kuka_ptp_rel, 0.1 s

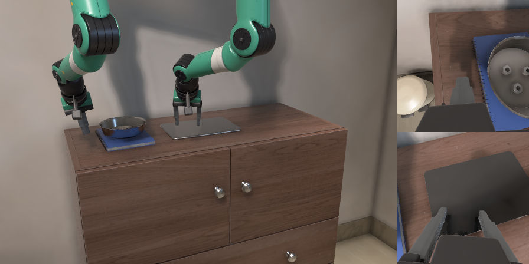R joints -47 -10 86 -31 -53 64, 278 -47 868, 58 2 -81, -3 -100 -5, 58. L joints 37 -27 100 23 -48 -28, 212 271 867, 52 3 -85, 30 -94 15, 0. Torso joints 465. Base. Camera -960 -80 1233, 95 0 -31, -1 -100 -2

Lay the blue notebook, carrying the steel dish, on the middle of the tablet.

R: PTP_REL {A1 0.71, A2 -1.48, A3 4.51, A4 1.88, A5 0.98, A6 -4.16}
R: GRIP(24.8)
L: PTP_REL {A1 -0.05, A2 0.06, A3 -0.03, A4 -0.03, A5 0.01, A6 0.07}
L: GRIP(0.3)
